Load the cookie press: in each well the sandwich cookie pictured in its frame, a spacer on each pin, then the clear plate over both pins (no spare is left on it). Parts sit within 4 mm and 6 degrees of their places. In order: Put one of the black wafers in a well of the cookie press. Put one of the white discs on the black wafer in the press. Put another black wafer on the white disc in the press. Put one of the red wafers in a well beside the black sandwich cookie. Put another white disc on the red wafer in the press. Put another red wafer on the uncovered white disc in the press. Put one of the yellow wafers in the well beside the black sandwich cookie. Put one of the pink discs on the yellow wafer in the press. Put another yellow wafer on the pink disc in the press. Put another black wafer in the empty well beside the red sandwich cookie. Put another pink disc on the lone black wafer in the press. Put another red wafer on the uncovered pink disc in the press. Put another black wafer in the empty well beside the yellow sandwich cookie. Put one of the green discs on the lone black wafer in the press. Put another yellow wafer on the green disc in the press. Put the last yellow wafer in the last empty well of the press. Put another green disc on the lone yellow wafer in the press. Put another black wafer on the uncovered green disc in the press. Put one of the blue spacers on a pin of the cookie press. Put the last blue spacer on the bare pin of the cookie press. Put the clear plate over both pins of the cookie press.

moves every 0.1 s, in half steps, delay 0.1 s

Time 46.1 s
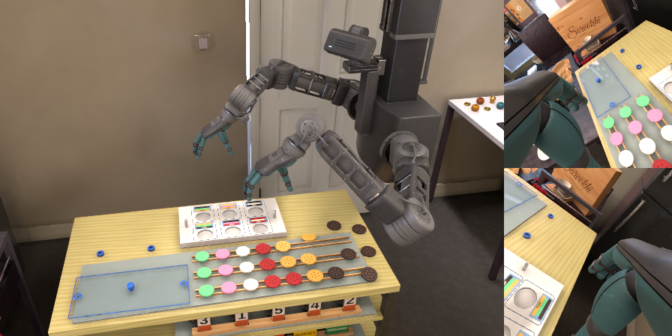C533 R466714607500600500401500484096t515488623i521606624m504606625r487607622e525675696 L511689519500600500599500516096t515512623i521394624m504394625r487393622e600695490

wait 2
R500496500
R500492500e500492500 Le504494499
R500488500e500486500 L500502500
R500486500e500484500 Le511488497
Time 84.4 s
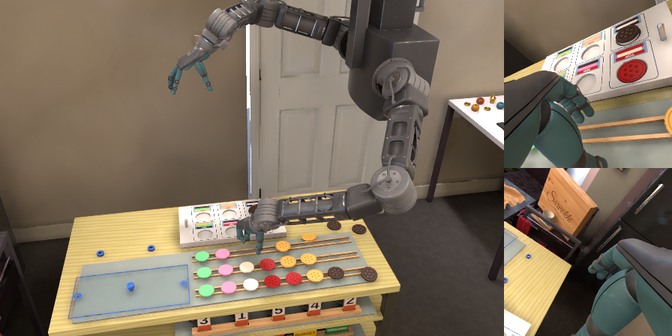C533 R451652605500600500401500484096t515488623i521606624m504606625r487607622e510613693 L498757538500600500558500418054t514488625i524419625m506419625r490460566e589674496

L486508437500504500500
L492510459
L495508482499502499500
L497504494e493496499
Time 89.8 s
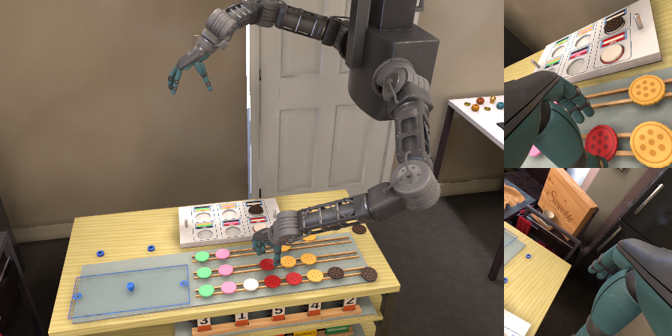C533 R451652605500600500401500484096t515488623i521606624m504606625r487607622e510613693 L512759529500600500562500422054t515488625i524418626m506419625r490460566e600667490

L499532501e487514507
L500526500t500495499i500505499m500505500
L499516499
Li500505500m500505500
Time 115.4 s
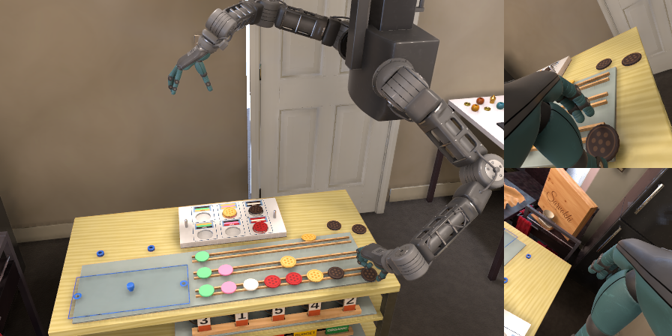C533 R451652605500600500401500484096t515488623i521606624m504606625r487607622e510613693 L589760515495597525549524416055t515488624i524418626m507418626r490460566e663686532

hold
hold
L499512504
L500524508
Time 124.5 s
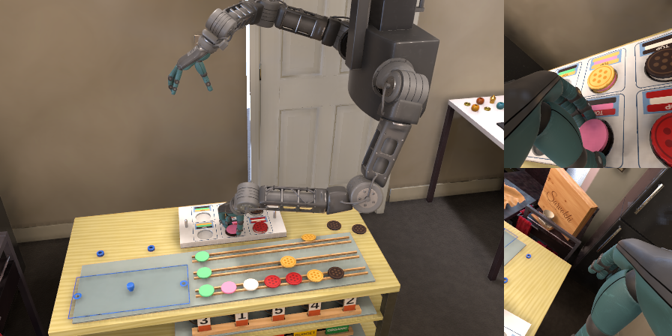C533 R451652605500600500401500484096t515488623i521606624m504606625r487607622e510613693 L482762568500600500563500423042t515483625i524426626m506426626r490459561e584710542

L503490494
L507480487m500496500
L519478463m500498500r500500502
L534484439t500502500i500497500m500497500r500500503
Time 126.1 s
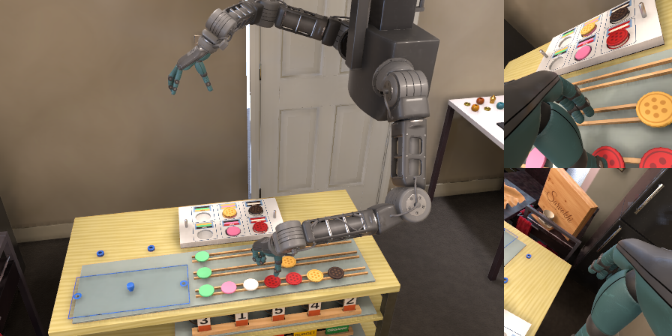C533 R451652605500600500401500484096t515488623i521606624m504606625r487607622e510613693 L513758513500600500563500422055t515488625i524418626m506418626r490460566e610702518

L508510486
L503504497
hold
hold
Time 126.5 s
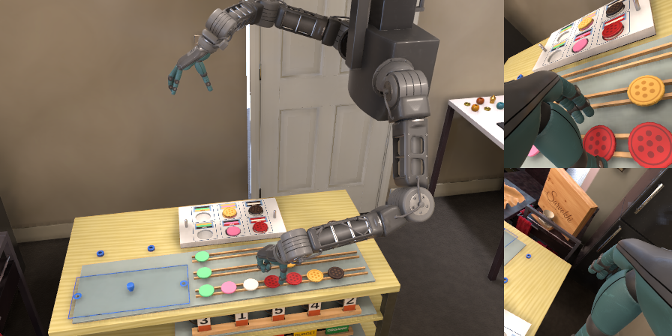C533 R451652605500600500401500484096t515488623i521606624m504606625r487607622e510613693 L514759510500600500563500422055t515488625i524418626m506418626r490460566e610702518

L499512499
L496524499
L496528499
L497524500t500495500i500505500m500505500
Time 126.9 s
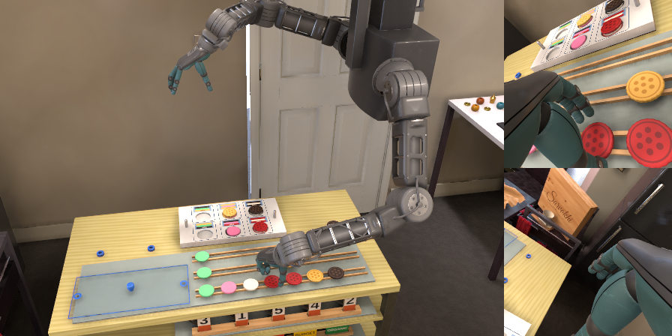C533 R451652605500600500401500484096t515488623i521606624m504606625r487607622e510613693 L514763510500600500563500422055t515488625i524418626m506418626r490460566e609702518

L500516500
Li500505500m500506500
L500502500t501500500i500505500m500502500
L500500500t501496499i500502499m500502499r500500499
L499486501r500500497
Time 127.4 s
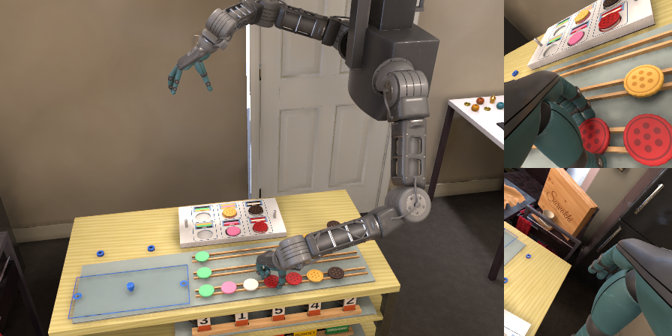C533 R451652605500600500401500484096t515488623i521606624m504606625r487607622e510613693 L514765510500600500563500422047t515485625i524424626m506423626r490460566e608703519

L496472507t500494499m500502499
L482466530i500502500r500500497
L467472560m500503500r500499498
L454482583r500499498
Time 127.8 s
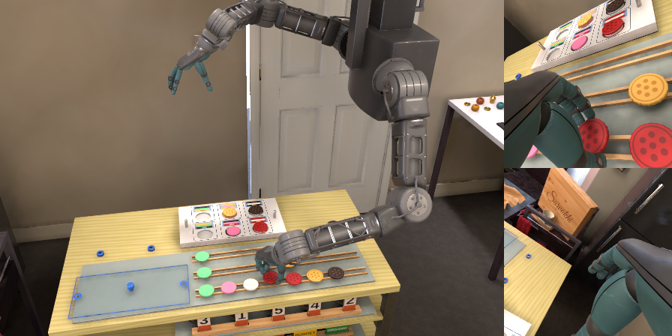C533 R451652605500600500401500484096t515488623i521606624m504606625r487607622e510613693 L512761512500600500563500422045t515484624i524424625m506423625r490460563e609702519

L448490592
L447496596
L448500597e461520540
L450500596e458520543
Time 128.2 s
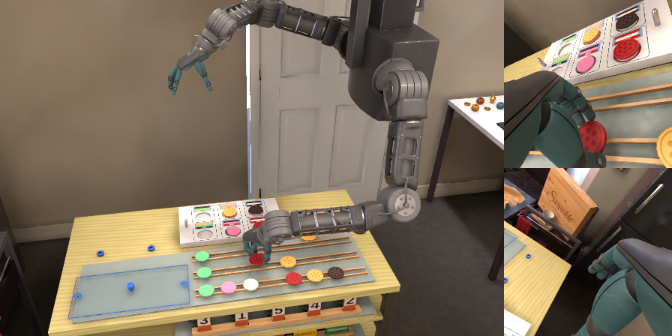C533 R451652605500600500401500484096t515488623i521606624m504606625r487607622e510613693 L501758533500600500563500422044t515483624i524425625m506423626r490459561e600707526

L448498594
L448500594
L448502594
L454504589
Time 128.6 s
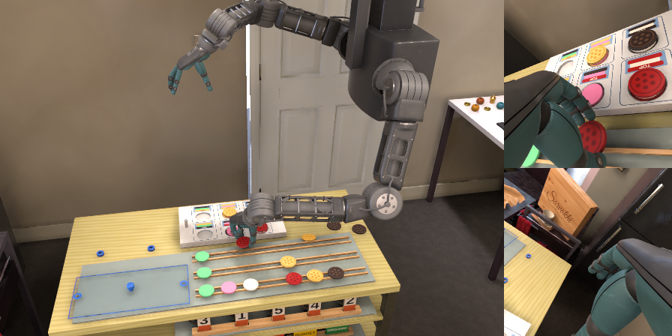C533 R451652605500600500401500484096t515488623i521606624m504606625r487607622e510613693 L491758551500600500563500422044t515483624i524425625m506423626r490459561e593709533

L459508577
L471518553
L484522529
L495516509
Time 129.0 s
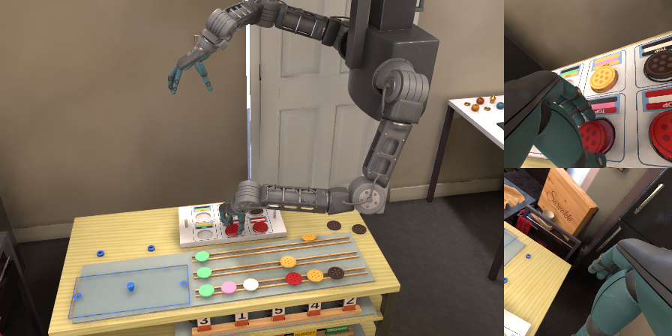C533 R451652605500600500401500484096t515488623i521606624m504606625r487607622e510613693 L483760567500600500563500422044t515483624i524425625m506423626r490459561e584710540

L499506501
hold
hold
L506500503
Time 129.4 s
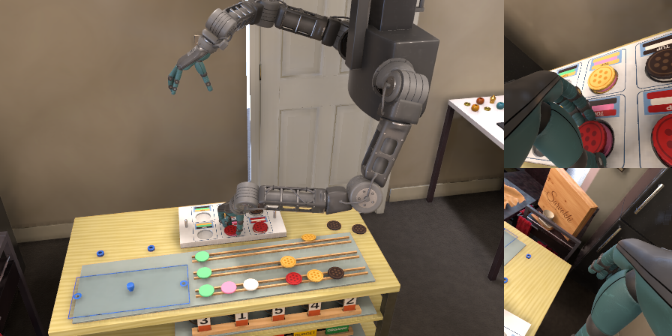C533 R451652605500600500401500484096t515488623i521606624m504606625r487607622e510613693 L482762568500600500563500422044t515483624i524425625m506423626r490459561e583710542

L509500505t499496500m501504499
L507500504
Lt499497500m500503499
Lt500499500m499501500
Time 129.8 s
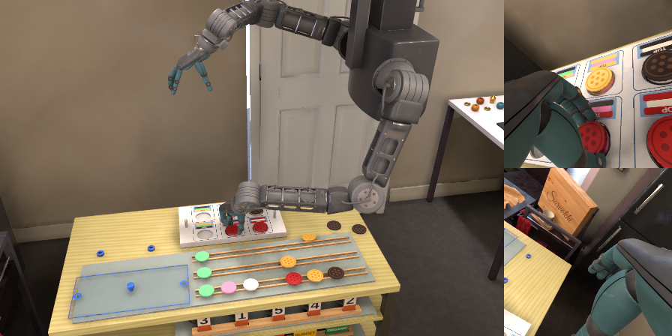C533 R451652605500600500401500484096t515488623i521606624m504606625r487607622e510613693 L483762569500600500563500422044t515483624i524426625m507423625r490459561e585710542

L500502500t501501500i500499500m499499500
Lt501503500i500496500m500496500
L500500500t500504500i500495500m500495500
L500490500
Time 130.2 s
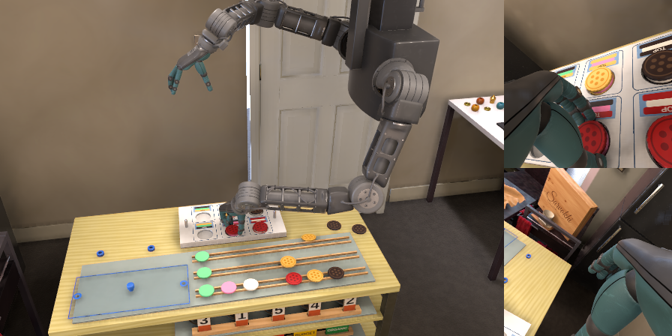C533 R451652605500600500401500484096t515488623i521606624m504606625r487607622e510613693 L483762569500600500563500422049t515485624i524423625m506421625r490459561e585710542

L500476500i500497500m500498500r500500501
L500460500i500498500r500501503
L500452500r500501504
L500456500i500499500m500501500
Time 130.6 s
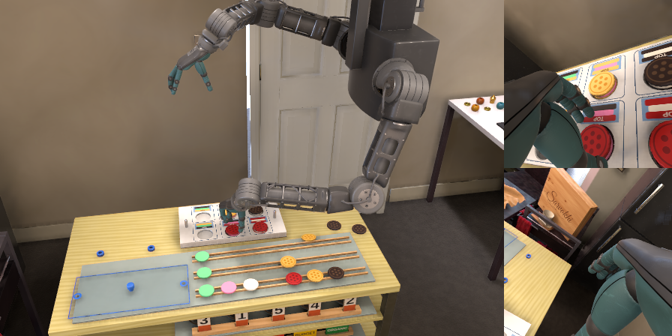C533 R451652605500600500401500484096t515488623i521606624m504606625r487607622e510613693 L483757569500600500563500422054t515488624i524420625m506418625r490460563e585710540

L497468500r500500502
L500482500
hold
L500500500
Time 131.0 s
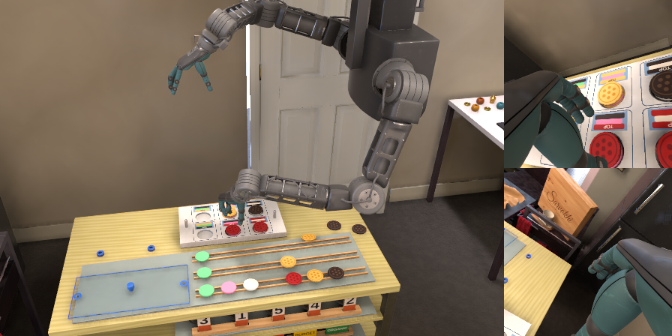C533 R451652605500600500401500484096t515488623i521606624m504606625r487607622e510613693 L483751569500600500563500422054t515488624i524419625m506419625r490460566e584709539

hold
hold
Lt500502500i499496501m500505498
Lt500510501i496488502m499518489
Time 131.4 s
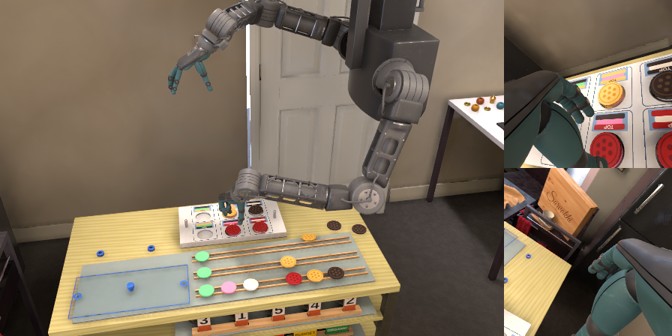C533 R451652605500600500401500484096t515488623i521606624m504606625r487607622e510613693 L483751569500600500563500422054t515488624i524419625m506419625r490460566e584709539

Lt500518500i494481500m499532471
Lt500520499i494481498m500531458
Lt501515498i495488497m501517464
Li498495498m501506482
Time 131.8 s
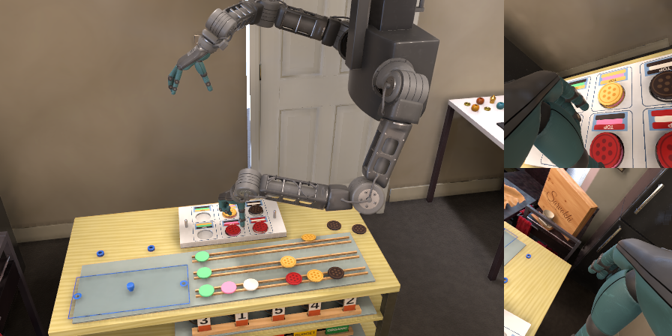C533 R451652605500600500401500484096t515488623i521606624m504606625r487607622e510613693 L483751569500600500563500422068t515508624i518397625m505454589r490460566e584709539

Lt500503499i498499499m501502493
Lm500501496
Li499499500
L513500501
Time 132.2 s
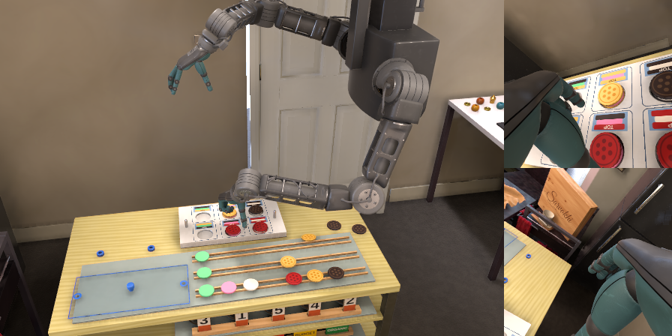C533 R451652605500600500401500484096t515488623i521606624m504606625r487607622e510613693 L483751569500600500563500422072t515513623i515395624m506457576r490460566e584709539

L530500504t500493502i500506502e530510504
L557502507t500484501i500517500
L579504513t500484500i500515501
L596504512t500489497i500512494
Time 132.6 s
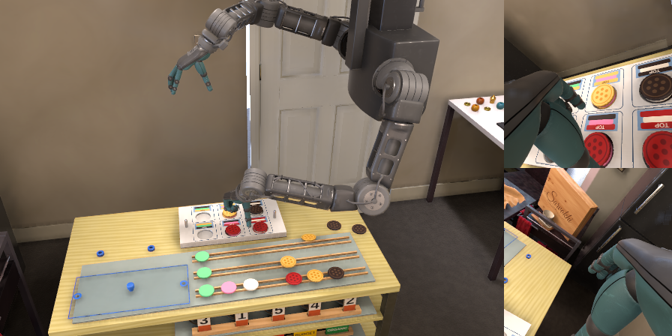C533 R451652605500600500401500484096t515488623i521606624m504606625r487607622e510613693 L491751570500600500563500422055t515502625i515407625m506457575r490460566e595712539

L605504515t500492492i500506493
L609504516t500496493i500504492
L609504516t500498495i500503493e606494497
L609504513t500497495i500501497e608488501
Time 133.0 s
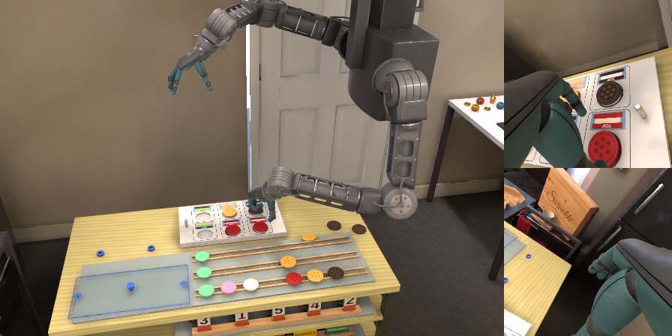C533 R451652605500600500401501484096t515488623i521606624m504606625r487607622e510613693 L514752573500600500563500422040t515491617i515416617m506457575r490460566e617712537

L611504515t500495498i500503500m500500498r500500499
L611504515t500498497i500501500m500500499r500500501
L609504516t500498500i500503499m500500498r500500499
L609504516m500500497r500500498e606452505
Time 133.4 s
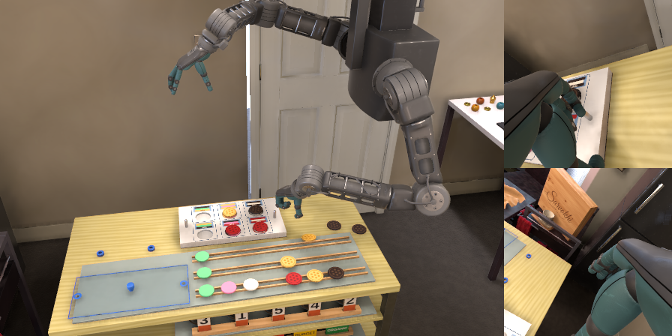C533 R451652605500600500401501484096t515488623i521606624m504606625r487607622e510613693 L537752576500600500563500422035t515488614i515419615m506457573r490460566e639705536

L609504516t500501499i500499498m500500501r500500501e606444508
L611508515t500500499i500499500r500500501e602434507
L608514515t500498499i500501500m500499500r500500499e595428505
L592532514t500500498i500499499m500500501r500500501e572436509
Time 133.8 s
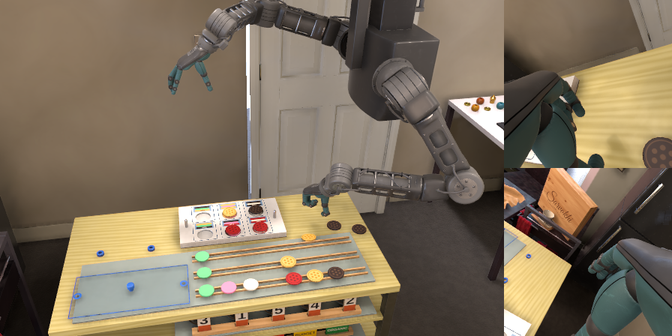C533 R451652605500600500401500484096t515488623i521606624m504606625r487607622e510613693 L557753579500600500563500422035t515488613i515419613m506457573r490460566e656696537

L572550511m500500501r500500501
L541554506
L517546503
L500528500
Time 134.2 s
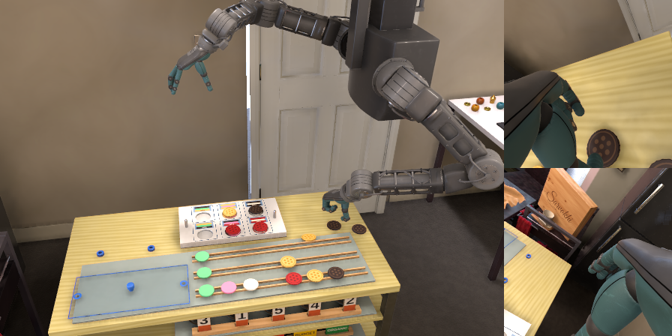C533 R451652605500600500401500484096t515488623i521606624m504606625r487607622e510613693 L573763582500600500563500422035t515488611i515418612m506457574r490460566e667686538

hold
L500502500
hold
hold
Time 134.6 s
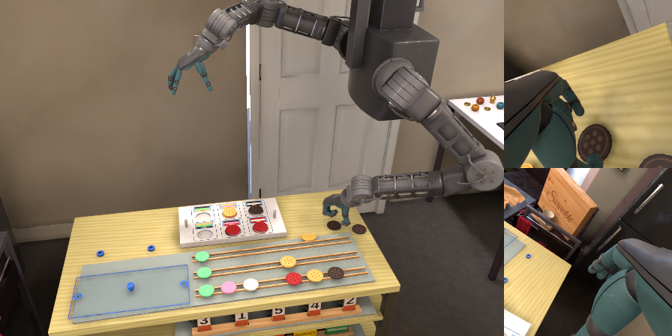C533 R451652605500600500401500484096t515488623i521606624m504606625r487607622e510613693 L572765582500600500563500422035t515488611i515418612m506457574r490460566e666687538

L500488500
L500474500
L497478497
L493492493
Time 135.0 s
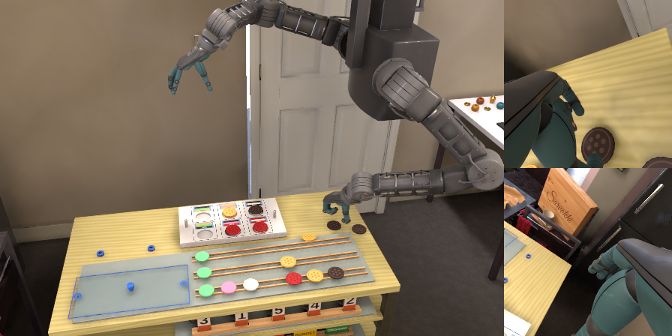C533 R451652605500600500401500484096t515488623i521606624m504606625r487607622e510613693 L572762582500600500563500422035t515488611i515418612m506457574r490460566e667686538

L493510493
L497524497
L500522500
hold
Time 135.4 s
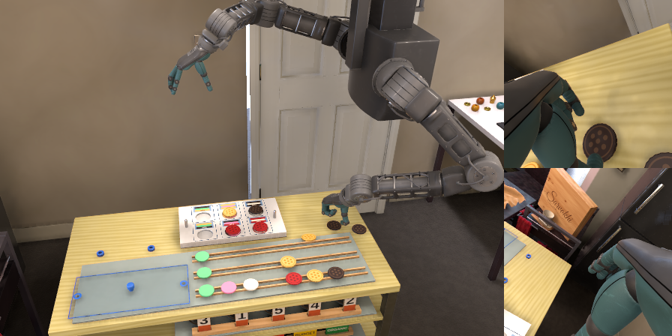C533 R451652605500600500401500484096t515488623i521606624m504606625r487607622e510613693 L571765581500600500563500422035t515488611i515418612m506457574r490460566e666687537

hold
hold
L500508500e500506508
L500518500
L500526500
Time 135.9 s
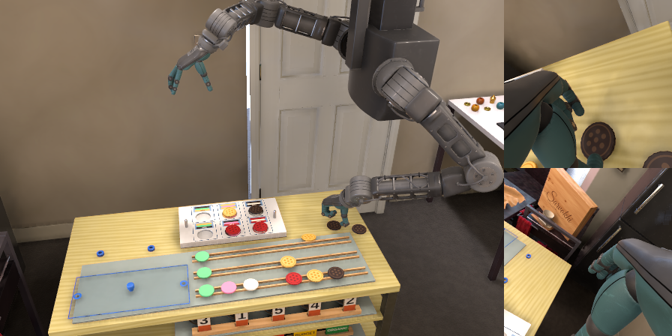C533 R451652605500600500401500484096t515488623i521606624m504606625r487607622e510613693 L571766581500600500563500422035t515488611i515418612m506457574r490460566e665688538

L500528500t501495495i501505495
L500524500
L500516500i501505496
L500508500t500495499i500504499
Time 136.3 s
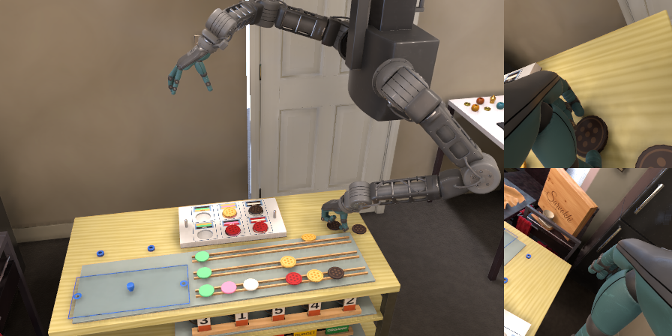C533 R451652605500600500401500484096t515488623i521606624m504606625r487607622e510613693 L571771581500600500563500422029t516484608i516422608m506457574r490460566e664689538

Lt500499500i500501500
Lt500497500i500503500m500500499r500500499
L500502500t500496499i500504499m500500497r500500497
L500500500
Lm500500497r500500497
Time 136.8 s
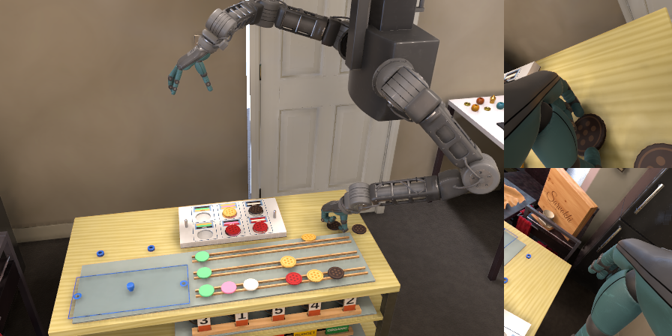C533 R451652605500600500401500484096t515488623i521606624m504606625r487607622e510613693 L571772581500600500563500422027t516482607i516423608m506457572r490460564e664690538

Lm500500497r500500497
hold
Lm500500497r500500497
hold
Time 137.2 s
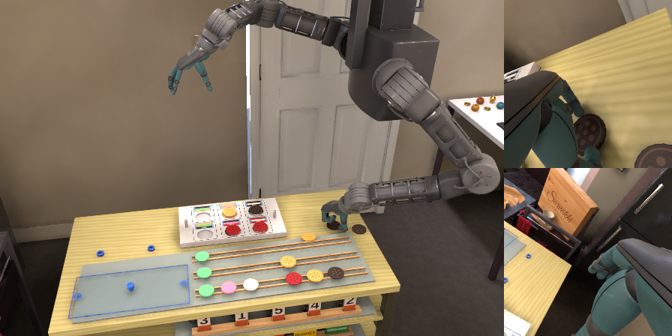C533 R451652605500600500401500484096t515488623i521606624m504606625r487607622e510613693 L571772581500600500563500422027t516482607i516423607m506457569r490460561e664689538

Lm500500497r500499498
L500500500
L500496500
L500492500
L500488500
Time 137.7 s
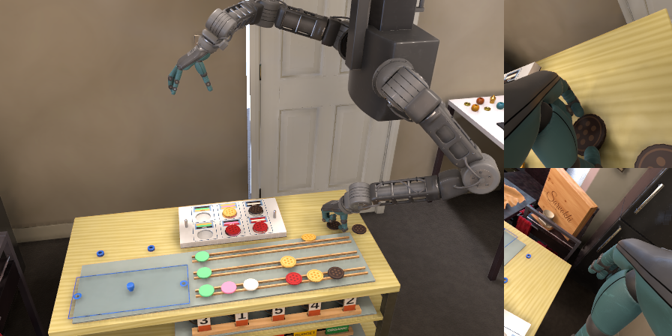C533 R451652605500600500401500484096t515488623i521606624m504606625r487607622e510613693 L571771581500600500563500422027t516482607i516423608m506457566r490459559e664689538

L500478500
L500464500
L500444500
L500430500e517480500
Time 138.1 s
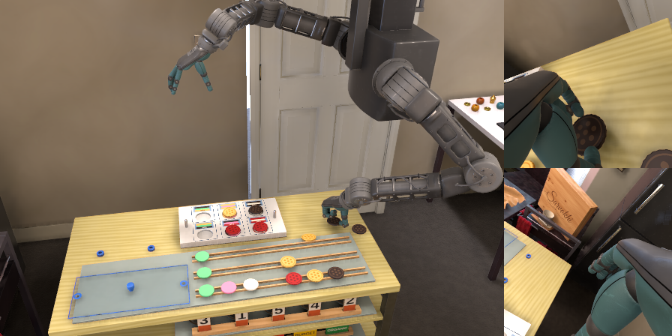C533 R451652605500600500401500484096t515488623i521606624m504606625r487607622e510613693 L571764581500600500563500422027t516481607i516423608m506457566r490459559e666687537

L499430499e516482501
L499440501
L500464500
hold
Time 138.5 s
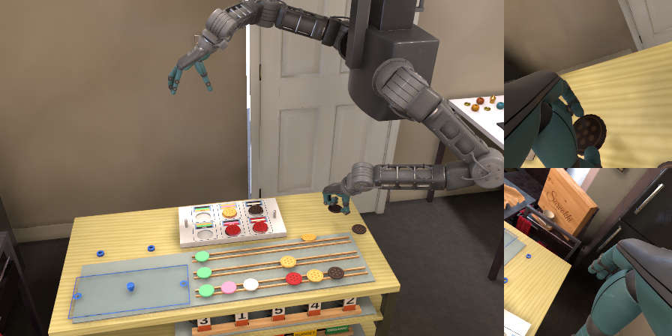C533 R451652605500600500401500484096t515488623i521606624m504606625r487607622e510613693 L571752581500600500563500422027t516481607i516423608m506457566r490459559e668684537

hold
hold
B504500500
B515500500
B530500500
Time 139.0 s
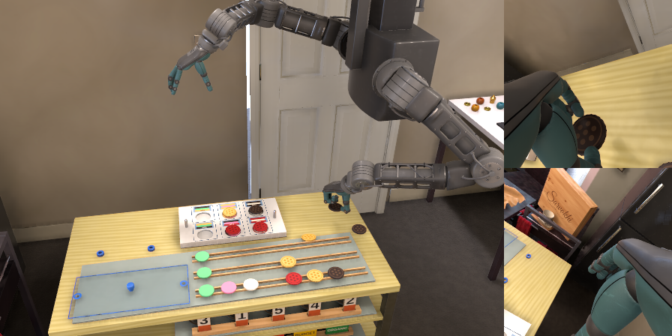C533 R450652605501600500401501484096t515488623i521606624m504606625r487607622e508613693 L571751581500600500563500422027t516481607i516423608m506457566r490459559e666683536

B544500500
B554500500
B558500499
B556500499
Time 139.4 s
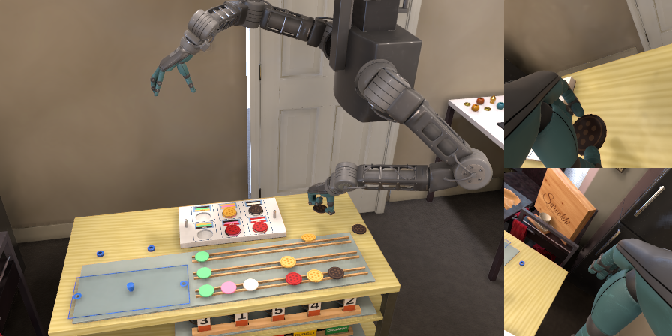C533 R434652602500600500401500484096t515488623i521606624m504606625r487607622e494613690 L555751578500600500563500422027t516481607i516423608m506457566r490459559e652683534

B549500500
L503500500 B538500500
B523500500
hold
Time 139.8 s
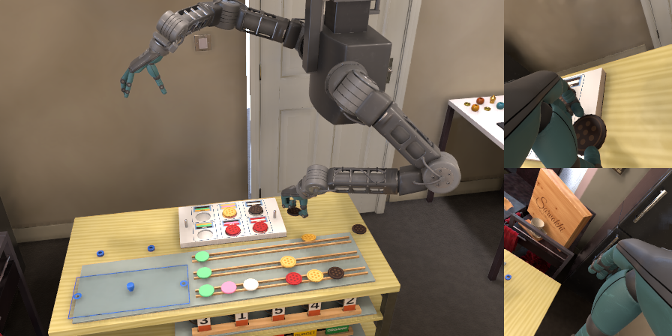C533 R412651599500600500401500484096t515488623i521606624m504606625r487607622e471613687 L532751574500600500563500422027t516481607i516423608m506457566r490459559e628684530

hold
hold
hold
hold
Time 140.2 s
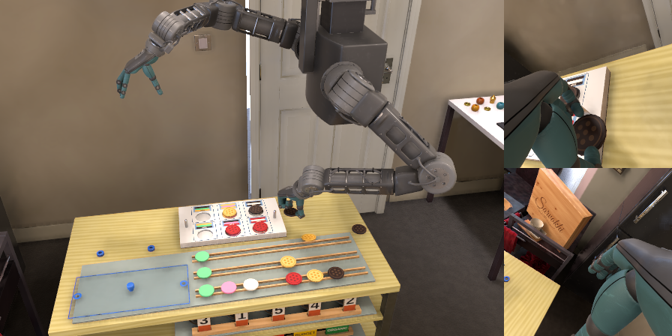C533 R412652599501600500401501484096t515488623i521606624m504606625r487607622e471613687 L532751574500600500563500422027t516481607i516423608m506457566r490459559e629684530

hold
L486502503
L466502506
L439504511
